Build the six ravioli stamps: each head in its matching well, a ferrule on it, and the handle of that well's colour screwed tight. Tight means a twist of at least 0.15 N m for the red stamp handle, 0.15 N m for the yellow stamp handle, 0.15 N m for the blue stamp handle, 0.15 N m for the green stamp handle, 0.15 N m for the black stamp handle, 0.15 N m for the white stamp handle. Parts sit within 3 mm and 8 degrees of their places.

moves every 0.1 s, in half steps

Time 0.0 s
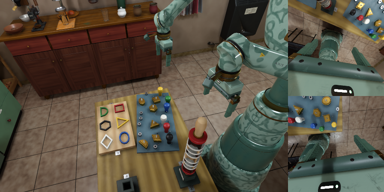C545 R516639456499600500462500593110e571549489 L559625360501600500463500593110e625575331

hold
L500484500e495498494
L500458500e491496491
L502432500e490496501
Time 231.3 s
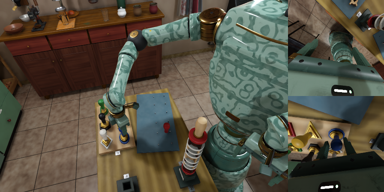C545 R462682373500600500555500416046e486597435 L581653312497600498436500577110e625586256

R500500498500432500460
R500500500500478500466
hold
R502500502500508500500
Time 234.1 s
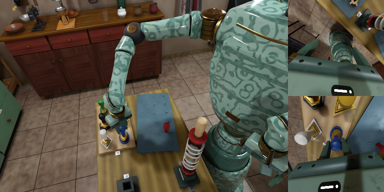C545 R462683373500600500578501562033e484586429 L581653312497600498436500577110e625586256

hold
hold
R502500502502500500513
hold
hold
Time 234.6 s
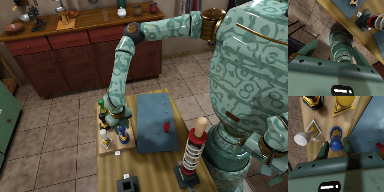C545 R462683373499600500578500562046e484586428 L581653312497600498436500577110e625586256

hold
R500500500500474498500
R500500500500426498500
R500498500500394500500
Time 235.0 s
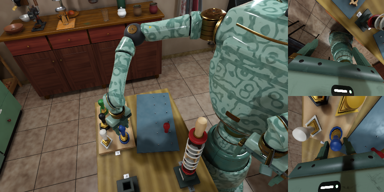C545 R462683373500600500560499580046e484587429 L581653312497600498436500577110e625586256

R500498500498384500500e501508508
R502498500498382500500
R500498500500384500500
R500498500500384500500
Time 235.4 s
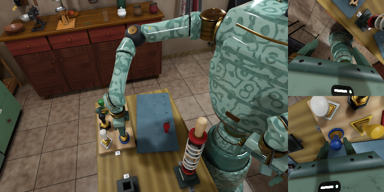C545 R462682373500600500476500597046e485590431 L581653312497600498436500577110e625586256

R500500502500382500500
R500500502500382500500e500506500
R502498500500384498500
R502498498500382500500
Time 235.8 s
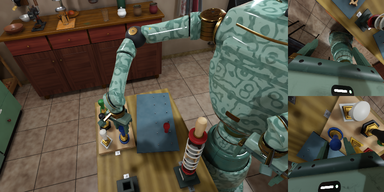C545 R462683373500600500414500551046e485592432 L581653312497600498436500577110e625586256

R500500500500382500500
R500500502500384500500
R500498502500384500500
R500498500500384500500e502504504
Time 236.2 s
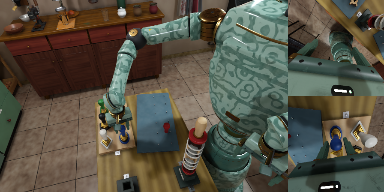C545 R462682373500600500411500454046e486594433 L581653312497600498436500577110e625586256

R500500500500384500500
R502500500500382500500
R502500502500384498500
R500500502500384498500e500502502
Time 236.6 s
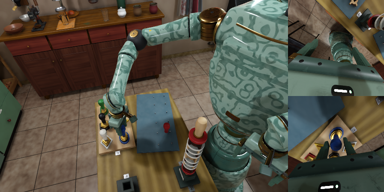C545 R463682373500600500469500405046e486596434 L581653312497600498436500577110e625586256

R500500500498384500500
R500498498498384500500
R500498502500384500500
R500498502500410500460
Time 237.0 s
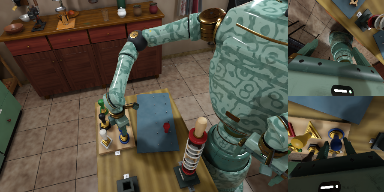C545 R462682373500600500563500422046e486598435 L581653312497600498436500577110e625586256

R502500500500456500460
R502500500500488500460
hold
R500500500500528500500
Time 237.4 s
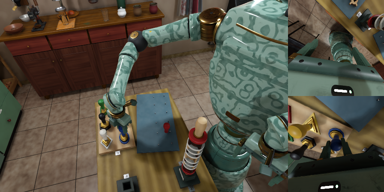C545 R462682373500600501577501437033e487598435 L581653312497600498436500577110e625586256

R500500500500576500500e498490496
R500500500500608500500
R500500500500616500500
R500500500500618502500
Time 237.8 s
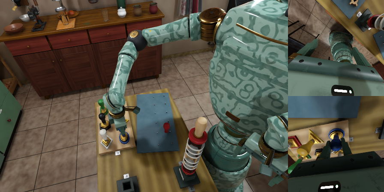C545 R463682373501600501517500401033e486597434 L581653312497600498436500577110e625586256

R500500500500616502500e498490496
R500502500500616502500
R498502500500618502500
R498502502500618502500
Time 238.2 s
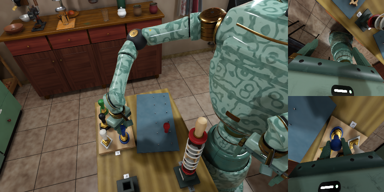C545 R463682373500600500433500425033e486595433 L581653312497600498436500577110e625586256

R498502502500616502500e498488496
R498502502500616502500
R498502502500616502500
R498502502502616502500
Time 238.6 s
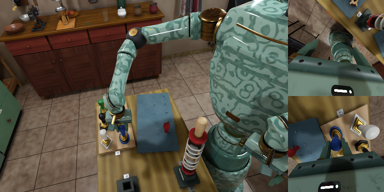C545 R463683373500600499400500505033e485593432 L581653312497600498436500577110e625586256

R498502502502616502500
R500502502502616502500e497486492
R500502502502618502500
R500502502502618502500
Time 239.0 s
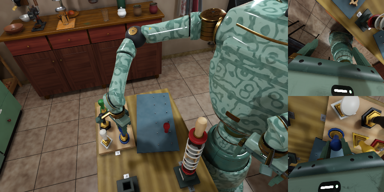C545 R463683373500600500441500581033e485591431 L581653312497600498436500577110e625586256

R500502504502618500500
R500502504502618500500e499488492
R500502504502616500500
R500502502502618502500
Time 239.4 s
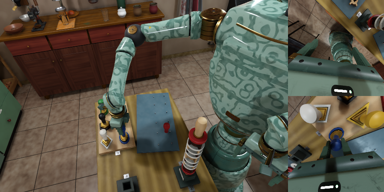C545 R462683373500600499526501596033e484588430 L581653312497600498436500577110e625586256

R502502502502618500500
R502500502502590500500e497488486
R502500502502542500500
hold
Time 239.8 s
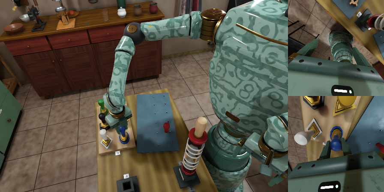C545 R462683373499600499578501562033e484586429 L581653312497600498436500577110e625586256

hold
hold
R502500502502500498514
hold
